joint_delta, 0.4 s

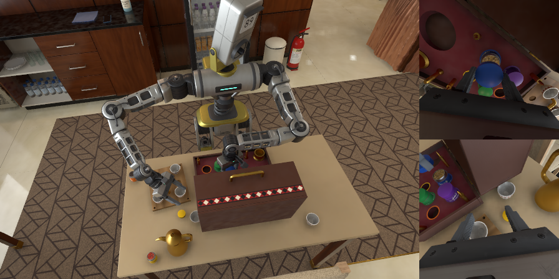R joints 82 76 -116 99 -43 34 -82, 420 -286 95, 27 65 -71, 92 -40 -1, 69. L joints 71 9 -90 101 -109 91 112, 343 -39 116, 0 0 -100, 35 -94 0, 57. Torso joints 449. Base. Camera 950 -186 1105, -64 6 -77, 16 99 -5

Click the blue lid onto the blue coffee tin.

R469315554278554667374500 L499498500499499499501490 B500500500
